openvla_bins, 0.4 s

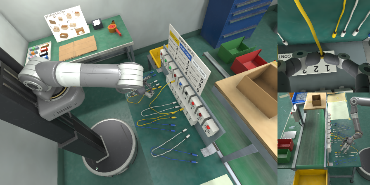R 103 -28 1132, 76 5 65, -33 -83 45, 5, tips 0 -18 158, 30 97 175, 0 10 160, -30 99 175. Base. Camera 1781, -13 -54 -83

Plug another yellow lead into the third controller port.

131 158 83 122 129 119 0 128 134 124 128 127 128 128 120 122 128 126 128 128 128 128
